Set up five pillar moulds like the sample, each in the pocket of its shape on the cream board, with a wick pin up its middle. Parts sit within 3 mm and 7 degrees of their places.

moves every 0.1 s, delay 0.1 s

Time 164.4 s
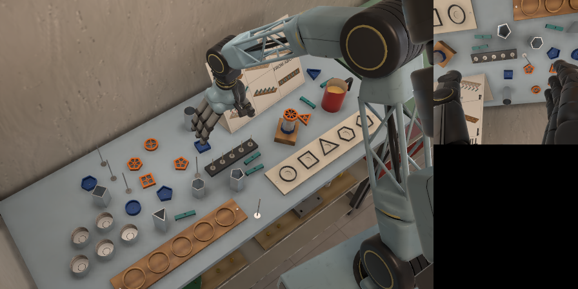C553 R502755463500600500411500455152t500408676i530590678m500590678r470590678e566616398

hold
R499496499t500503500i500497500m500497500r500497500
R496491499t500507500i500493500m500493500r500493500
R490489498t500510500i500490500m500490500r500490500
R485492496500501500500t500511499i500490499m500490499r500490499
R481497495500502500500t500509499i500490499m500490499r500490499
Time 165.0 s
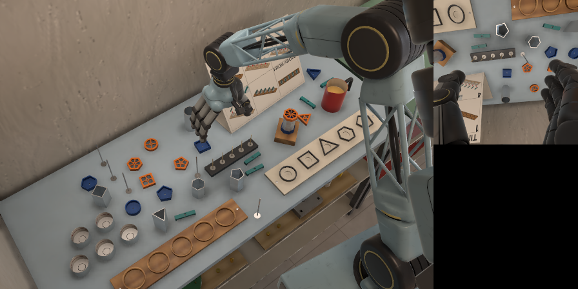C553 R500752462500600500411500455142t500416677i530581679m500581679r470581679e566615397

R480500495500503500500t500508500i500490500m500490500r500490500
R480502495500504501500t500507500i500489500m500489500r500489500
R480503495500505501500t500506500i500489500m500489500r500489500
R480503495501506501500t500507500i500488500m500488500r500488500
R480504495501507501500t500507499i500488500m500488500r500488500
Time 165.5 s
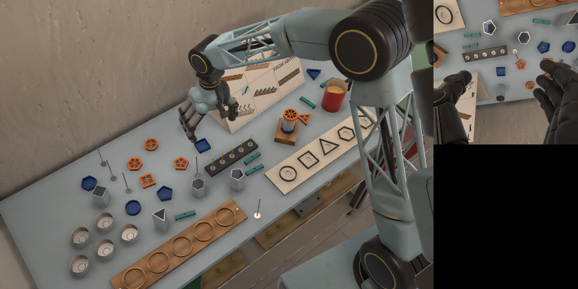C553 R489753460499600501407500463112t500428676i530563678m500563678r470563678e560617398

R480504495501508501500t500508499i500488500m500488500r500488500
R480505495500508501500t500509499i500488500m500488500r500488500
R480505495500508501500t500509500i500489500m500489500r500489500
R481505495501509501500t500510500i500488500m500488500r500488500
R481505496501509501500t500511500i500488500m500488500r500488500
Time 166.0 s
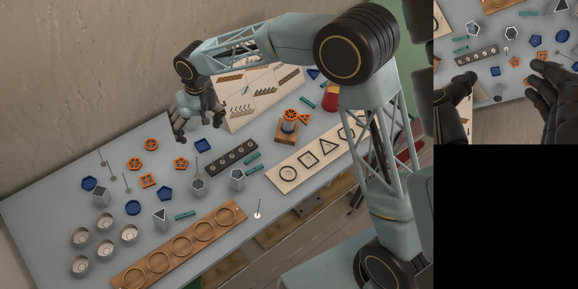C553 R478755458498600502403499477083t500439676i530546678m500546678r470546678e554620398

R481506495501510501500t500511500i500488500m500488500r500488500
R481507495500510501500t500511500i500488500m500488500r500488500
R481506495501510501500t500511500i500488500m500488500r500488500
R481505495501511502500t500511500i500488500m500488500r500488500
R481506495501511502500t500512500i500489500m500489500r500489500
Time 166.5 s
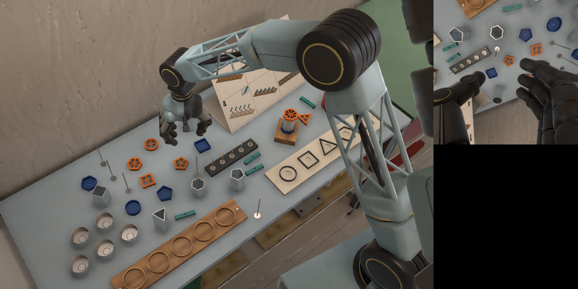C553 R470758456497600503400498492054t500453676i530530678m500530678r470530678e548622398

R481506495500511502500t500512500i500495500m500495500r500495500
R481506496500511501500t500512500i500495500m500495500r500495500
R481506495500511501500t500512500
R482507495501511502500t500512500i500498500m500498500r500498500
R482506495501510502500t500503499i500498499m500498499r500498499
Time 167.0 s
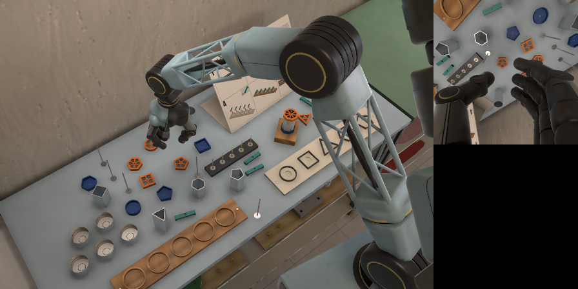C553 R460761453496600504401495512028t500469676i530521678m500521678r470521678e541626397

R482505496501511502500t500510496i500493498m500493498r500493498
R481506495500511502500t500502500i500500501m500500501r500500501
R482508495500511502500t500503501i500501501m500501501r500501501
R481507495500510502500
R482507496500510502500t500505499i500498499m500498499r500498499
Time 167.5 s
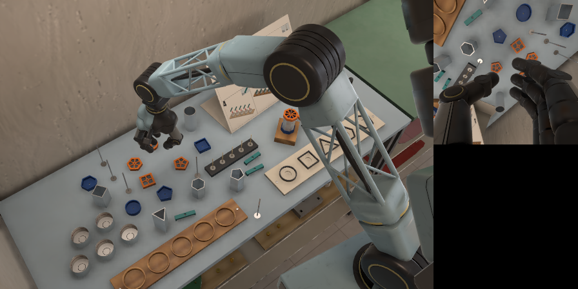C553 R450765451493600506405492531020t500476675i530519678m500519678r470519678e534629395

R482508495500510501500t500501501i500501500m500501500r500501500
R482508496500510501500
R481507495500509502500t500499501
R482508495500509502500
R482508495501508502500
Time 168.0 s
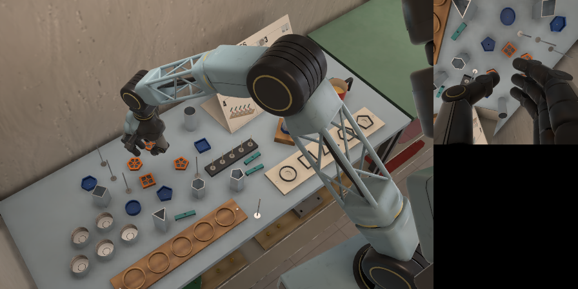C553 R441768449492599507412490546019t500477676i530520678m500520678r470520678e526634393

R481509495501508501500
R481509495500507501500
R482509496500506501500
R483509496500505502500
R483510495500505502500
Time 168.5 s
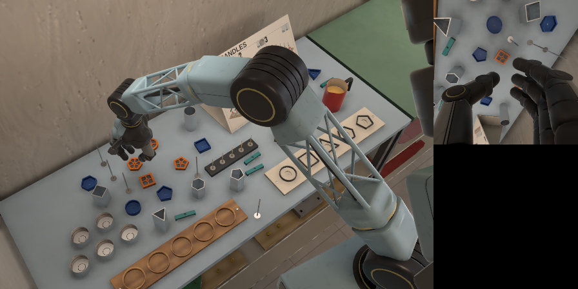C553 R431773447492599508419489557020t500477676i530520678m500520678r470520678e519639392

R483511496500505501500
R483512496500504501500
R484513496500503501500
R485513497
R487515497500501500500
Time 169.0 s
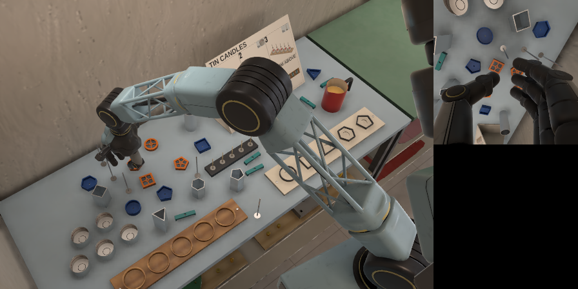C553 R423779445490599508423487563020t500477676i530520678m500520678r470520678e512645391

R488516497
R491517497
R495516499
R498513500
hold
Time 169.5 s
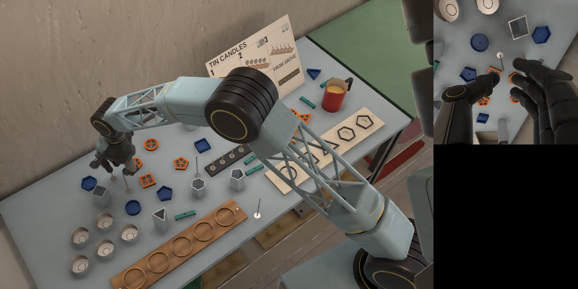C553 R418788444491599508424488563020t500477676i530520678m500520678r470520678e506653392

hold
hold
hold
R500508500
R501517500t500502500i500498500m500498500r500498500
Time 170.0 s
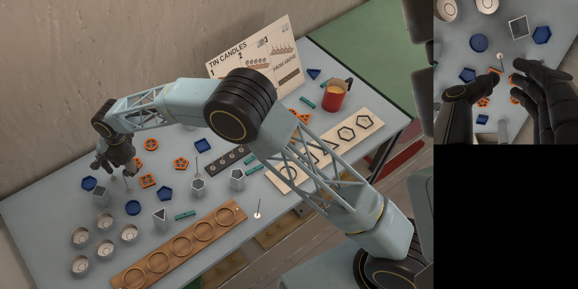C553 R418788444490599508424487563020t500477676i530520678m500520678r470520678e506653392

R501525499i500499500m500499500r500499500
R501528500t500505498i500498499m500498499r500498499
R501529500t500503500i500497500m500497500r500497500
R501529500500501501500t500503499i500498500m500498500r500498500
R500526500t500500501i500500501m500500501r500500501
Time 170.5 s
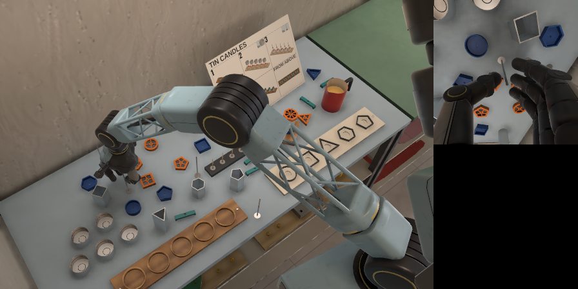C553 R418801444491599508424488563014t500481675i530518678m500518678r470518678e503659394

R500521499t500501500i500499500m500499500r500499500
R500512500t500500501
hold
hold
Rt500502500i500498500m500498500r500498500
Rt500506500i500495500m500495500r500495500
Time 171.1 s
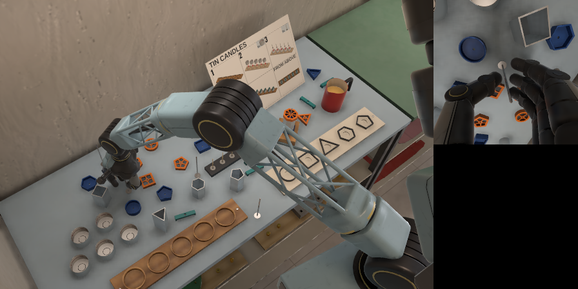C553 R418808444490599508424487564012t500481676i530517678m500517678r470517678e500664395

Ri500495500m500495500r500495500
Rt500506500i500495500m500495500r500495500
R501500500t500506500i500495500m500495500r500495500
Rt500502500i500495500m500498500r500495500
Rt500503499i500499500m500498499r500499500
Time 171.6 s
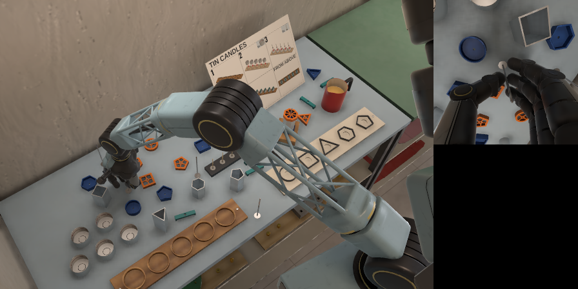C553 R418808444490599508424487564001t500488677i530510678m500512679r470510678e500664395

R500500500t500504498i500500499m500497498r500500499
hold
Rt500505498i500498499m500494498r500498499
hold
hold
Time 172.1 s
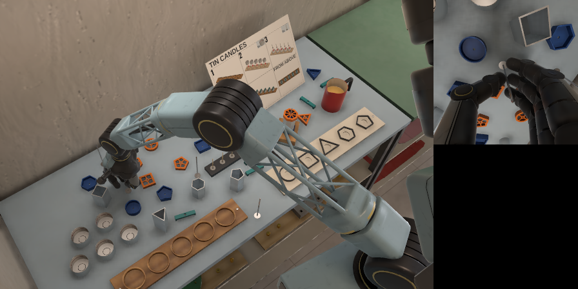C553 R418808444490599508424487564000t500489676i530508677m500512678r470508677e500664395

R501490500
R503480502
R511467506
R522461511
R534462517
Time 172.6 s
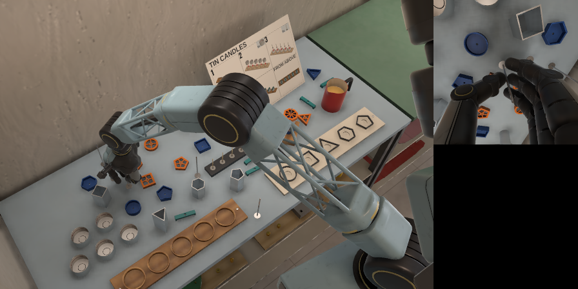C553 R422797446490599508424487564000t500489676i530507677m500512679r470507677e506655395

R543469521
R549478524500501499500
R551483524
R552487523500501499500
R554491523500502500500
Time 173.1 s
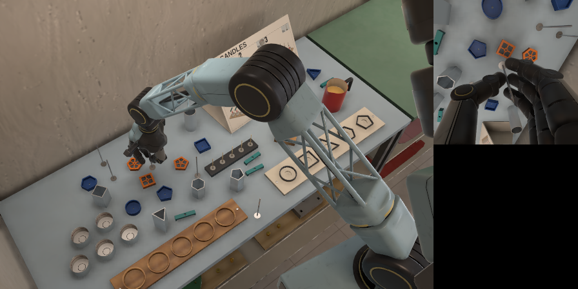C553 R444787456490599509425486564000t500489676i530507677m500512679r470507677e519643398

R555494523
R555495522499502500500
R555496521499502499500
R555498520500502499500
R555498519500502499500
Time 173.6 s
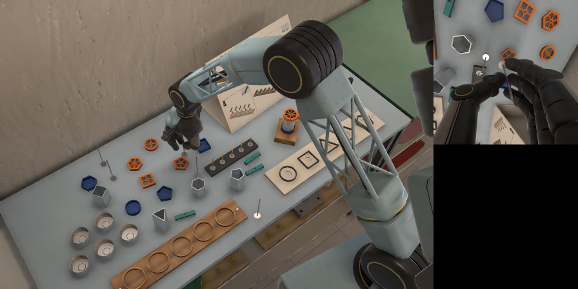C553 R471784466490599509427487567000t500489676i530507677m500512679r470507677e535634403

R556498518500503500500
R557498518500503500500
R557498517500503499500
R556498516500503499500
R557498515499503499500
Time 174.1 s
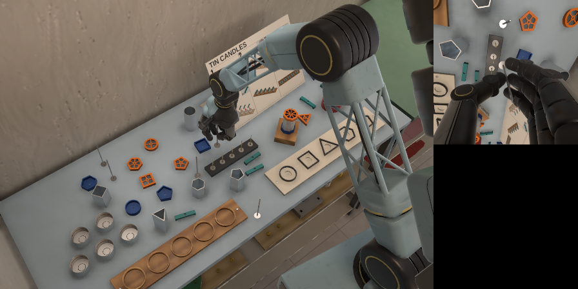C553 R500783475491599510430487570000t500489676i530507677m500512679r470507677e550628408

R558498514499503500500
R558497514500503500500
R557498512
R557498511500502499500
R558498511500503499500
